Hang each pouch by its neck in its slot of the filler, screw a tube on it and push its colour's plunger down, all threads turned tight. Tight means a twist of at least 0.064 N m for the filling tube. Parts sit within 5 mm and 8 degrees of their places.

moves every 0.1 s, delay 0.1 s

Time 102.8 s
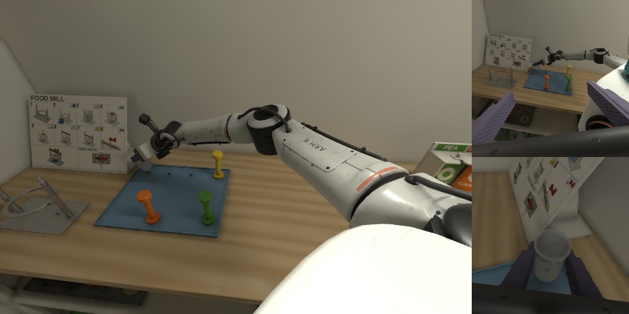C536 R410605400430558542551500586047e522542338 L437513199502534594597475507128e441560111 E457536

R529475501500505500500
R538478501500506500500
R545481502499508500500
R550482502499510500500
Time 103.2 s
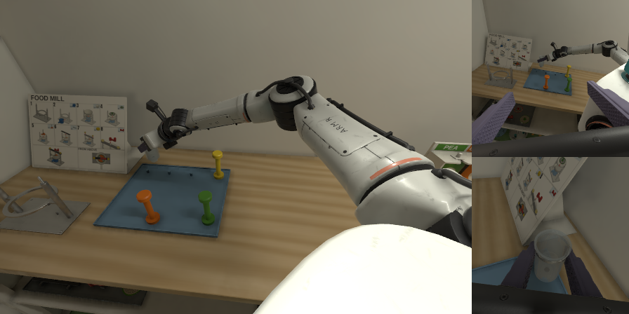C536 R424594401434558548558499581047e538531342 L437512199502534594597475507128e441560111 E457536

R552482502500510500500
R553483502500510500500
R553483502499510500500
R553483503499510500500e544494493
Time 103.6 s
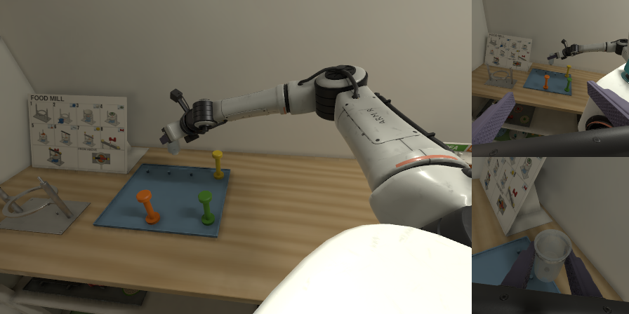C536 R447586402442557557570500571047e559529341 L437512199502534594597475507128e441560111 E457536

R554483502500510499500e541495491
R554485501500510499500e541500489
R554487500499510500500e540504487
R555490499499510500500
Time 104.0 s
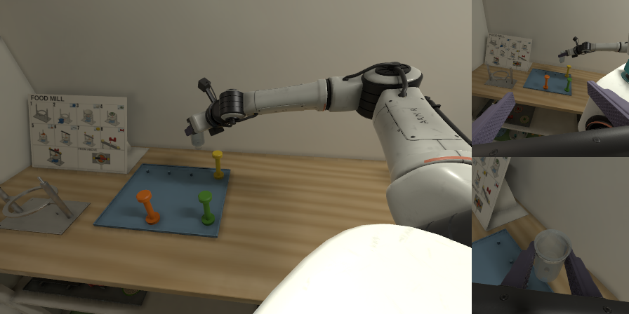C536 R471579402451557565580500560047e578529336 L437513200502534594597475507128e441560111 E457536

R555493497500510499500
R556495496500510499500
R556498494499510499500
R556499493499510499500
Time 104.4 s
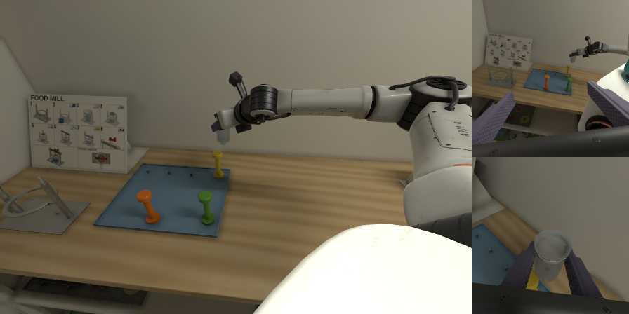C536 R495576400461557572588500548047e595535327 L437512199502534594597475507128e441560111 E457536

R557500493500511499500
R557499493500510500500
R557499493499510500500
R556499493499510499500e525525467
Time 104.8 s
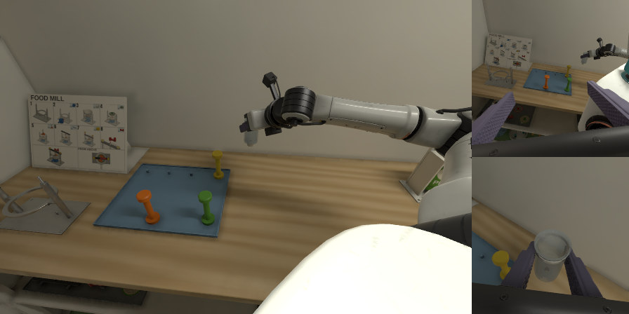C536 R520575396472557577594501534047e609545314 L437512199502534594597475507128e441560111 E457536

R556499492500510499500e519526467
R556500492500510500500e518524464
R556500492500510500500e515521464
R556499492499510499500e513518465
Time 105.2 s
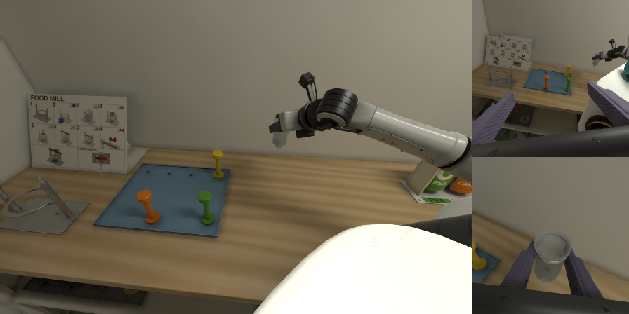C536 R544575393484558580598501519047e617556298 L437513199502534594597475507128e441560111 E457536

R556499492499510499500e509518466
R556499492500511500500e507516466
R556498492500511500500e506514467
R556499492500510499500e504512469
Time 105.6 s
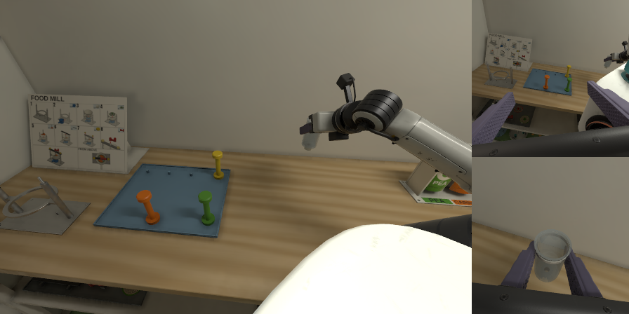C536 R569575389496558581600501504047e621564282 L437513199502534594597475507128e441560111 E457536

R556499492500510499500e502510472
R556498491500510500500e501508473
R555498490500510500500e500506475
R555498490500510500500e500505477
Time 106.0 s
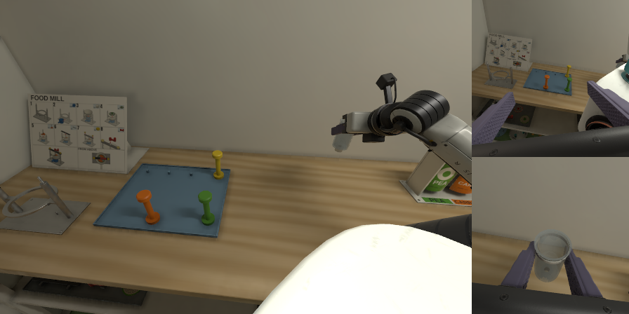C536 R594574385508558581599500489047e621568270 L437513199502534594597475507128e441560111 E457536

R555497489500510500500e500502479
R554496487500510499500e499502481
R554495485500511499500e499502483
R554494484500511500500e499501485
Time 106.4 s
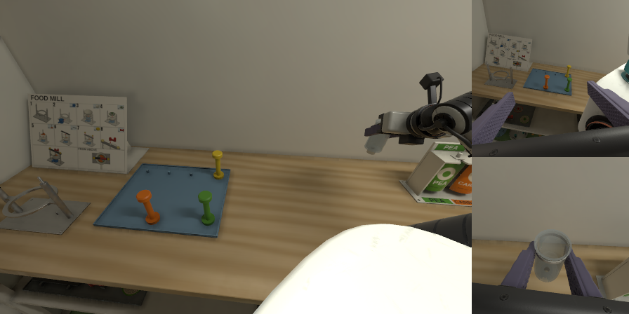C536 R618572379521558579597500475047e621569261 L437513199502534594597475507128e441560111 E457536

R553493483500510500500e499500486
R552493482500510499500e499501489
R553493481500510499500e496509496
R553493481500510500500e495512502
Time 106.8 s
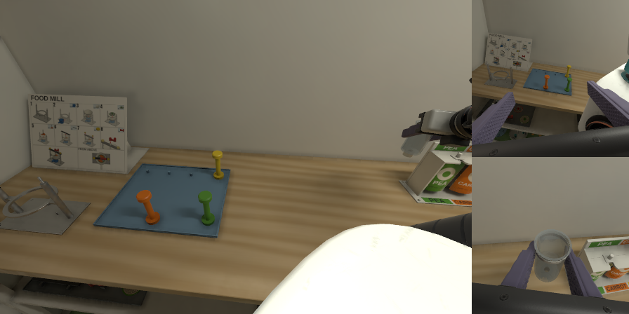C536 R641569371532558574592500460047e620570257 L437512199502534594597476507128e441560111 E457536

R553494482500511500500e498505502
R551494483500511500500e501498500
R546494486500509499500
R540495491500507499500
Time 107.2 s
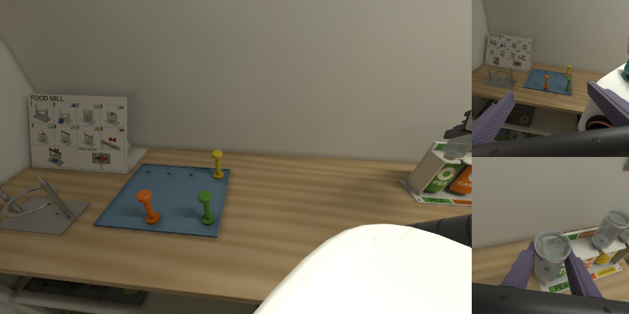C536 R664567363543559569585501447047e620570258 L437513199502534594597475507128e441560111 E457536

R531498497500506499500
R521499501500504499500
R511500503500503500500
R504501504
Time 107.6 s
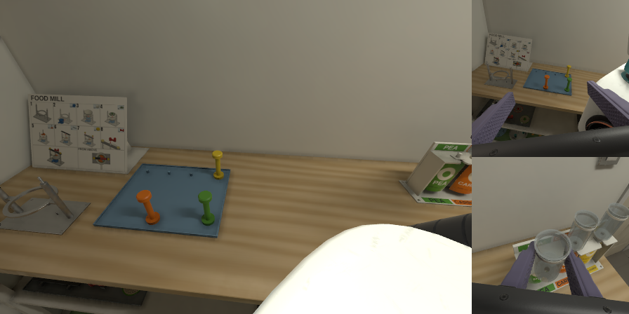C536 R676566362548559565581500441047e621568260 L437513199502534594597475507128e441560111 E457536

hold
R500500501
hold
hold
R500500505
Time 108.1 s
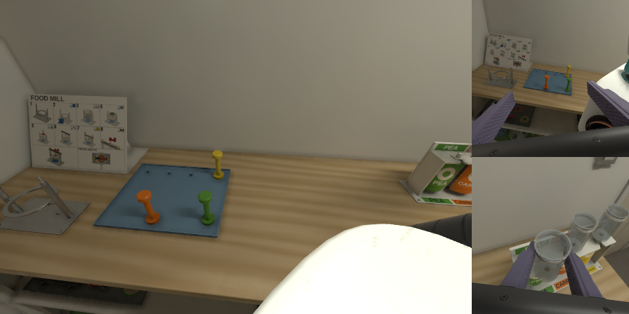C536 R677566363549559565580500440047e621568260 L437513199502534594597475507128e441560111 E457536

R501500511
R502500517500500499500
R502500520e501498517
R502500517
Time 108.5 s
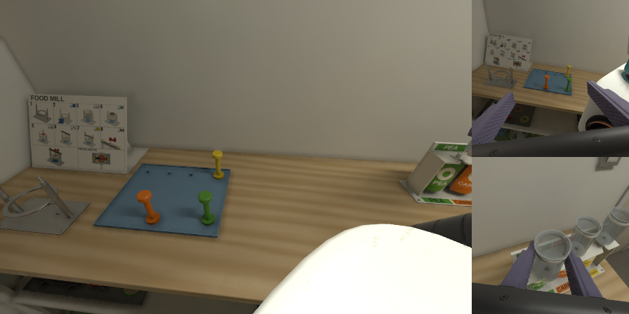C536 R677566368549558565580499440047e622566266 L437513199502534594597475507128e441560111 E457536

R501501513
R500503507
R500505503
R500507501
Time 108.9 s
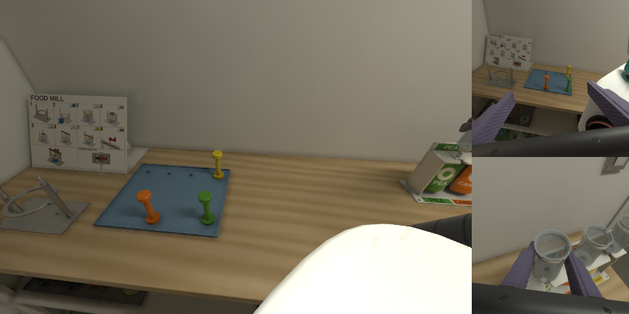C536 R678567373549558565580499440047e622566268 L437513199502534594597475507128e441560111 E457536

R500509500
R500509499
R500508499
R500505500
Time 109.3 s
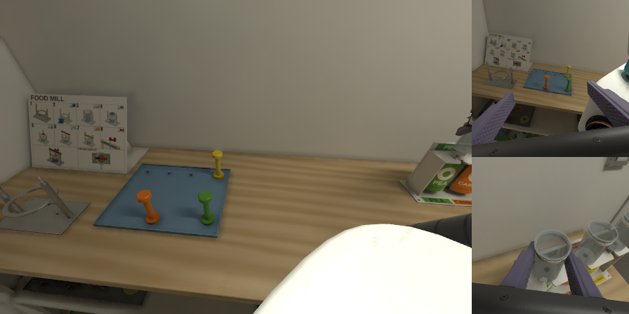C536 R678571373549558565580499440047e621567267 L437513199502534594597475507128e441560111 E457536

hold
hold
R500501500500500500513
hold
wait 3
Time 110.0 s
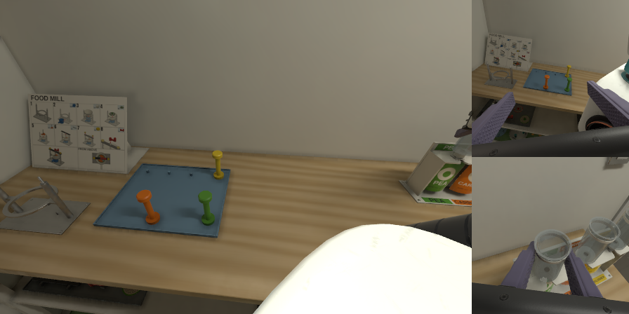C536 R678572373549558565580499440053e621567267 L437513199502534594597475507128e441560111 E457536

hold
hold
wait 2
R499498499
R497495496
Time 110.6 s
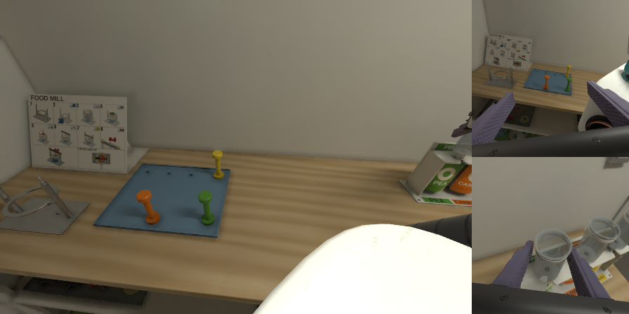C536 R678572373549558565580499440060e621567267 L437513199502534594597475507128e441560111 E457536

R494491492
R492486489
R490480486500499500500e501498494
R487476485499498500500e501497495
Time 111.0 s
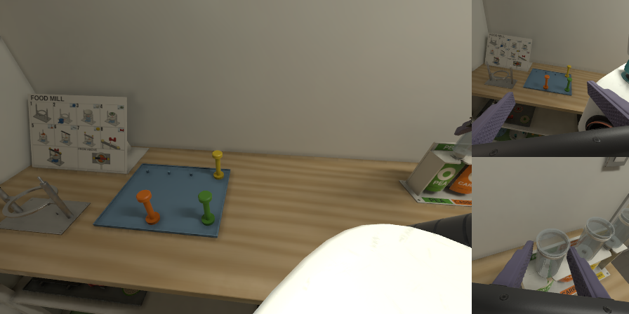C536 R675567369549558565580499440060e622567264 L437513199502534594597476507128e441560111 E457536

R482474488498497501500
R478475493498495501500
R471478500497493501500
R464483506496492501500
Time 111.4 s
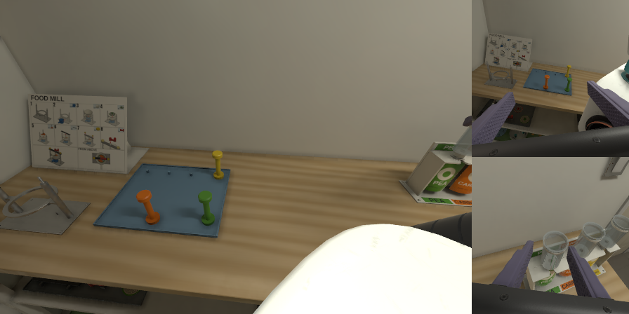C536 R666556365545560567584499445060e623562264 L437513200502534594597475507128e441560111 E457536

R457489510496491501500
R451493513496490501500e501495515
R448496514496489501500
R447497514496489501500
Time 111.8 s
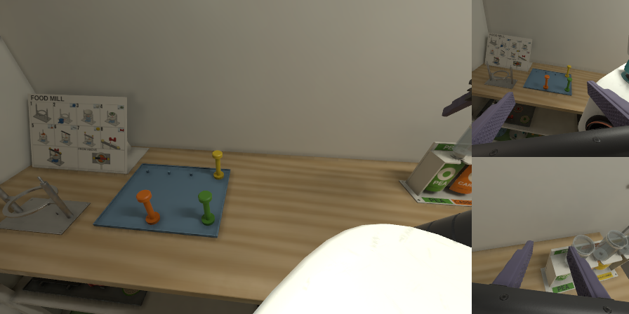C536 R646551370534564569591497458060e624559270 L437513199502534594597476507128e441560111 E457536

R447498513495490502500
R447498514495490502500e499490524
R446497514496490501500e498491525
R446497514496489501500e496490528
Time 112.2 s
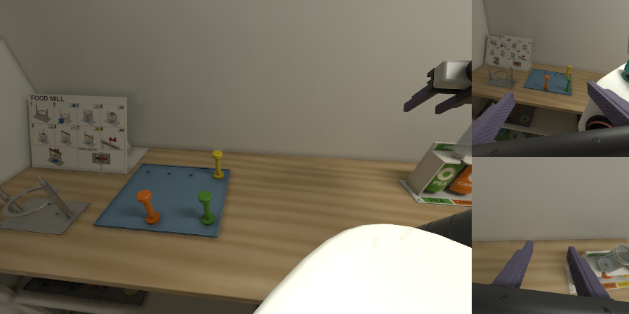C536 R623550376522570568596496473060e624554279 L437513199502534594597475507128e441560111 E457536

R447497513495489502500
R447497513495490502500
R447497513496490501500
R447497513496489501500
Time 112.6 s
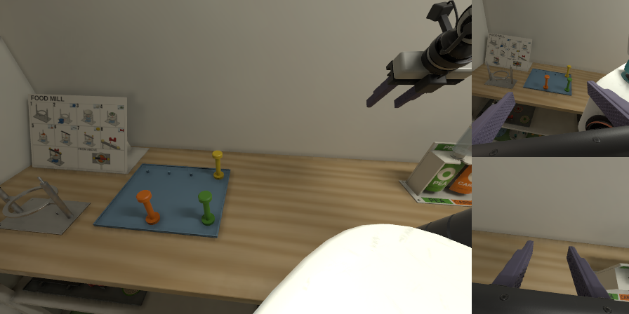C536 R599549382511575566599496488060e621548292 L437513199502534594597476507128e441560111 E457536

R447497513496489502500e487490532
R447497513496490502500e483490535
R449497512496490501500
R451497511496490501500
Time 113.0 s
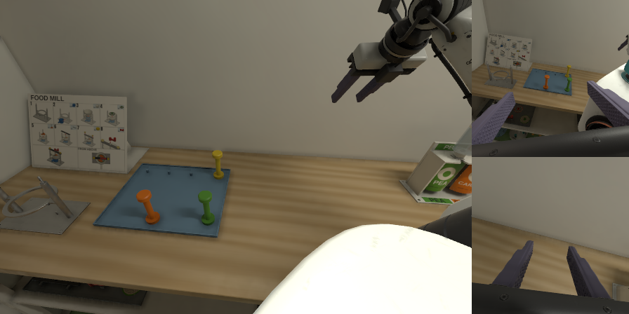C536 R576547388499579562600498504060e614542307 L437512199502534594597476507128e441560111 E457536

R459497509497492501500
R468498508498494501500
R479499506499496501500
R487499503499497501500
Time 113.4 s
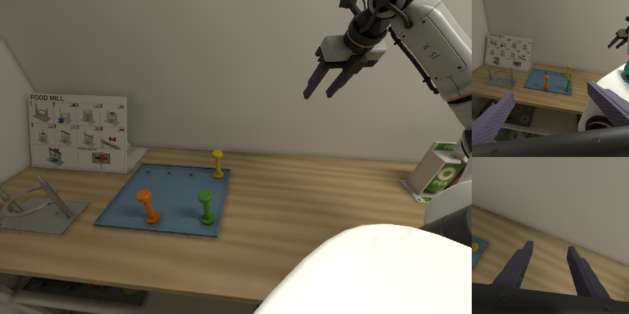C536 R559546392492582557599499515060e608539315 L437512199502534594597475507128e441560111 E457536

R494499501
hold
hold
hold
B500500506
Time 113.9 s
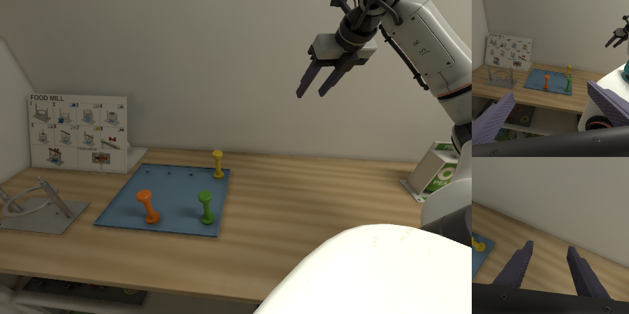C536 R557546392490582556599500517060e607539316 L437512199502534594597476507128e441560111 E457536

B500500517
B500500530
R498500500 B500500541
L500500499 B500500551
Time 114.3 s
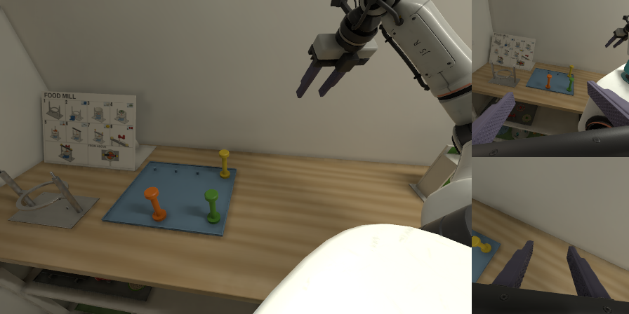C536 R557546392490582557599500517060e605539318 L437512199502534594597476507128e443560110 E457536

B500500560
R499500500 B500500567
B500500572
B500500575
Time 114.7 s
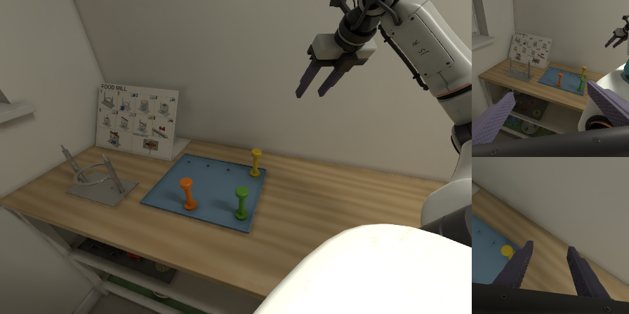C536 R556546392490582556599500517060e604539319 L437512199502534594597476507128e444560109 E457536

B500500576
B500500575
B500500572
B500500566
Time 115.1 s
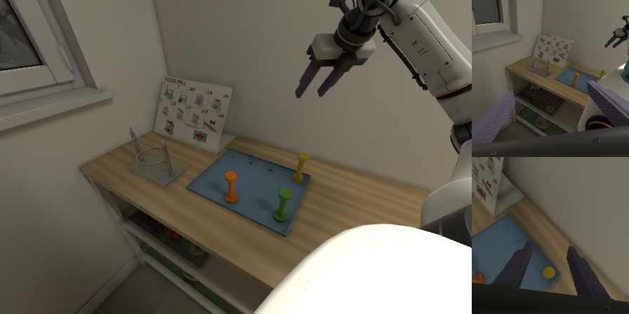C536 R556546392490582556599500517060e604539319 L437512199502534594597476507128e444560109 E457536

B500500559
B500500551
R501500500 B500500541
B500500529
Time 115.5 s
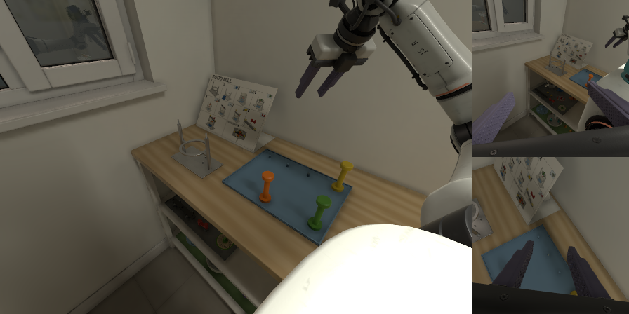C536 R556546392490582556599500517060e606539318 L437512199502534594597476507128e443560110 E457536

R501500500 B500500517
R502500500 L500500501 B499500506
B494500500
B486500499
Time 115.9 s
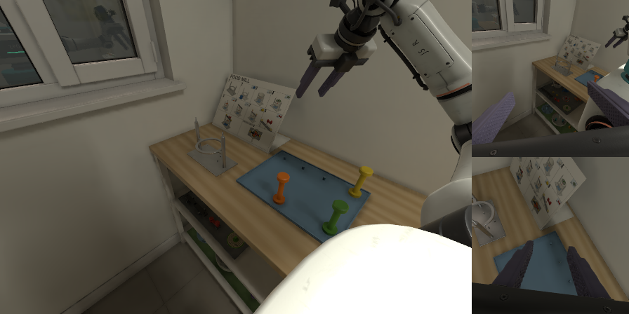C536 R557546392490582556599500517060e608539316 L437512199502534594597475507128e442560110 E457536

B476500500
B468500500
B460500500
B453500501
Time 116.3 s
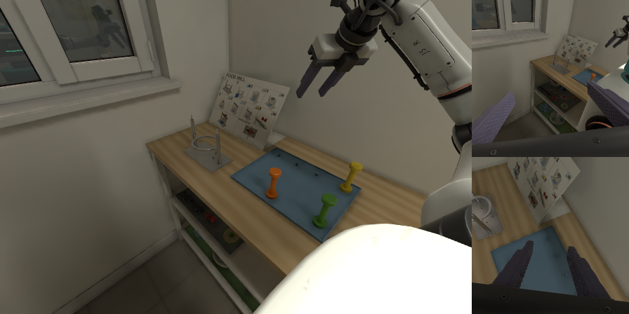C536 R557546392490582556599500517060e609539314 L437512199502534594597475507128e443560109 E457536

B446500501
B441500500
B437500500
B435500500
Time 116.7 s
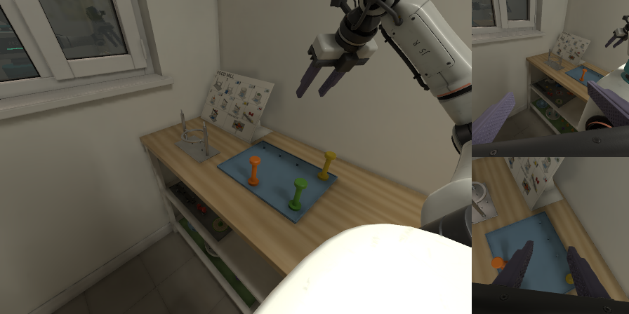C536 R557546392490582557599500517060e610539314 L437512199502534594597475507128e444560108 E457536

B433500500
B432500500
B432500500
B433500500
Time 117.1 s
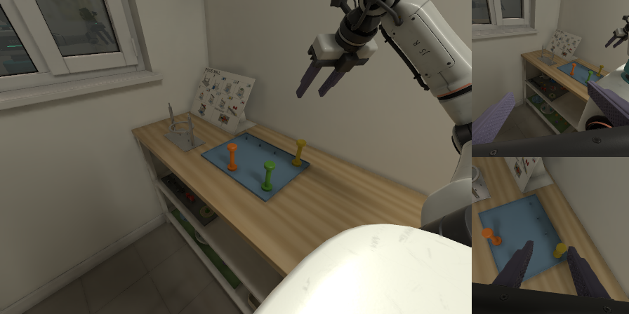C536 R557546392490582557599500517060e610539314 L437512199502534594597475507128e444560108 E457536

B436500500
B440500501
B445500501
B451500500
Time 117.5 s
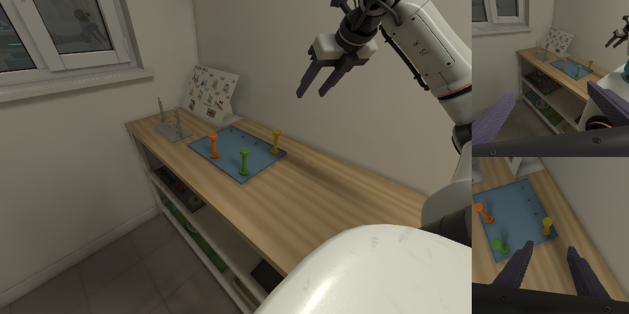C536 R557546392490582557599500517060e609539314 L437512199502534594597476507128e443560109 E457536

B458500500
B466500500
B474500500
B482500500
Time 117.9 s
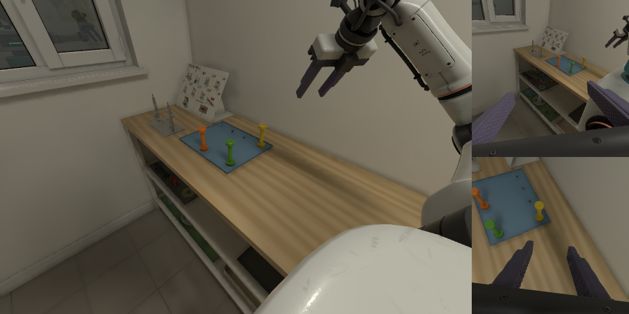C536 R557546392490582557599500517060e608539316 L437512199502534594597476507128e442560110 E457536

B491500500
B498500497
B501500490
B501500481
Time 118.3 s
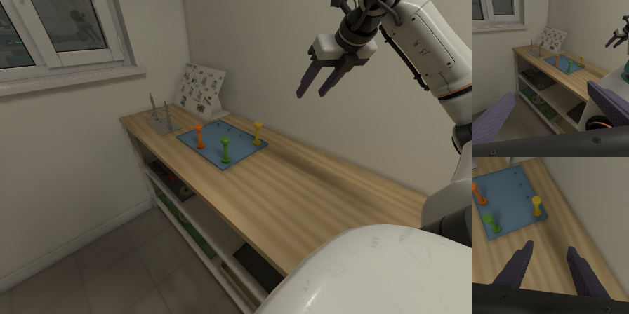C536 R557546392490582557599500517060e608539316 L437512199502534594597476507128e440560111 E457536

B500500472
R502500499 B499500463
L500500501 B499500455
B500500447
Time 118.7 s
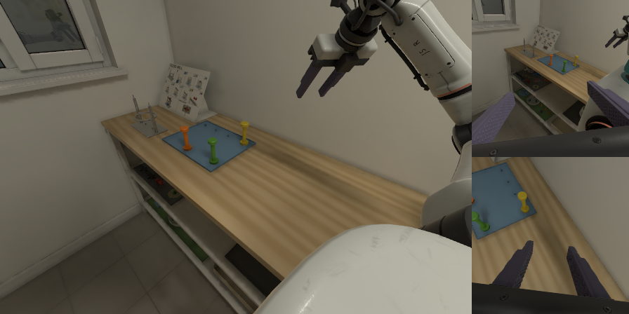C536 R557546392490582557599500517060e609539314 L437512200502534594597475507128e439560112 E457536

R501500500 B500500440
B500500434
B500500429
B500500426
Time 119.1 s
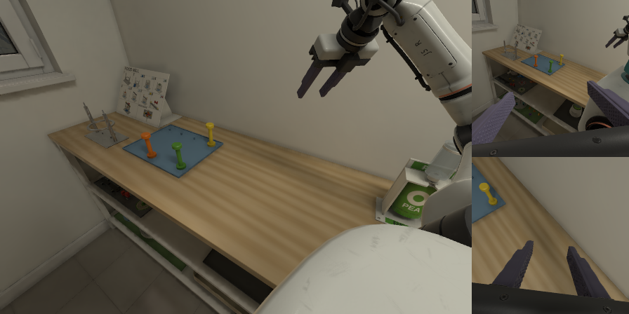C536 R558546392490582557599500517060e610539313 L437512200502534594597475507128e438560113 E457536

B500500423
B500500421
L500500500 B500500420
B500500421
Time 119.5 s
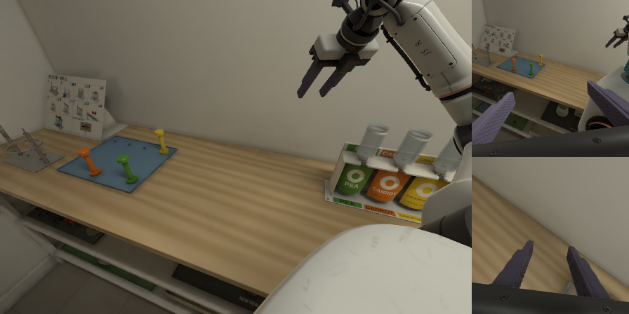C536 R558546392490582557599500517060e611539313 L437512200502534594597475507128e438560113 E457536

B500500422
B500500425
B500500429
B500500434
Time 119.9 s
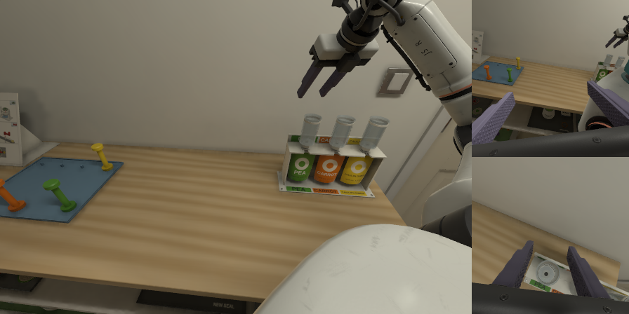C536 R557546392490582557599500517060e610539313 L437512200502534594597475507128e438560113 E457536

B500500440
B500500447
B500500455
R499500500 B500500463
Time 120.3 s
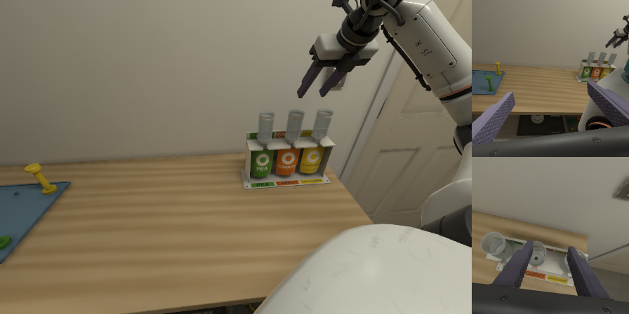C536 R557546392490582557599501517060e609539314 L437512200502534594597475507128e439560112 E457536

B500500471
R499500500 L500500499 B500500480
B500500490
R499500500
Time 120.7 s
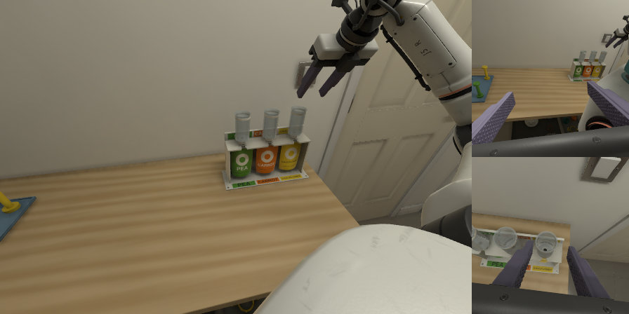C536 R557546392490582557599500517060e608539316 L437512200502534594597475507128e441560111 E457536

hold
hold
R500500500
hold
hold
